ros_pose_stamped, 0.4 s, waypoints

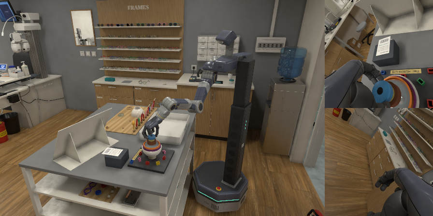R 430 -271 1131, 15 -2 -99, 98 -10 15, 54, tips 15 12 125, 24 81 125, 6 81 126, -10 41 66, -21 39 60. L 127 828 1019, 1 -1 -100, -57 -82 1, 43, tips 15 -17 124, 24 -74 125, 6 -75 125, -10 -43 56, -22 -42 51. Base. Camera -698 1683 1688, 60 -70 -38, -76 -65 -2
right_pose: {position: {x: 0.4300, y: -0.2711, z: 1.1312}, orientation: {x: 0.740, y: 0.668, z: 0.050, w: 0.059}}
right_gripper: {position: 0.0537}
right_thumb: {thumb_x: 0.0146, thumb_y: 0.0124, thumb_z: 0.1247}
right_index: {index_x: 0.0239, index_y: 0.0808, index_z: 0.1254}
right_middle: {middle_x: 0.0064, middle_y: 0.0814, middle_z: 0.1256}
right_ring: {ring_x: -0.0097, ring_y: 0.0405, ring_z: 0.0665}
right_little: {little_x: -0.0210, little_y: 0.0387, little_z: 0.0599}
left_pose: {position: {x: 0.1268, y: 0.8282, z: 1.0195}, orientation: {x: 0.954, y: -0.300, z: 0.007, w: 0.005}}
left_gripper: {position: 0.0431}
left_thumb: {thumb_x: 0.0152, thumb_y: -0.0167, thumb_z: 0.1245}
left_index: {index_x: 0.0244, index_y: -0.0743, index_z: 0.1255}
left_middle: {middle_x: 0.0063, middle_y: -0.0754, middle_z: 0.1254}
left_ring: {ring_x: -0.0098, ring_y: -0.0429, ring_z: 0.0561}
left_little: {little_x: -0.0219, little_y: -0.0419, little_z: 0.0510}
base: {forward: 0.0000, left: 0.0000, turn_left: 0.000}

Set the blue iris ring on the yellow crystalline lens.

right_pose: {position: {x: 0.4300, y: -0.2711, z: 1.1312}, orientation: {x: 0.740, y: 0.668, z: 0.050, w: 0.058}}
right_gripper: {position: 0.0541}
right_thumb: {thumb_x: 0.0146, thumb_y: 0.0122, thumb_z: 0.1247}
right_index: {index_x: 0.0239, index_y: 0.0804, index_z: 0.1253}
right_middle: {middle_x: 0.0064, middle_y: 0.0819, middle_z: 0.1255}
right_little: {little_x: -0.0208, little_y: 0.0387, little_z: 0.0599}
left_pose: {position: {x: 0.1288, y: 0.8279, z: 1.0093}, orientation: {x: 0.954, y: -0.300, z: 0.008, w: 0.007}}
left_gripper: {position: 0.0286}
left_thumb: {thumb_x: 0.0165, thumb_y: -0.0319, thumb_z: 0.1223}
left_index: {index_x: 0.0235, index_y: -0.0673, index_z: 0.1244}
left_middle: {middle_x: 0.0062, middle_y: -0.0678, middle_z: 0.1235}
left_ring: {ring_x: -0.0100, ring_y: -0.0427, ring_z: 0.0560}
left_little: {little_x: -0.0215, little_y: -0.0419, little_z: 0.0509}
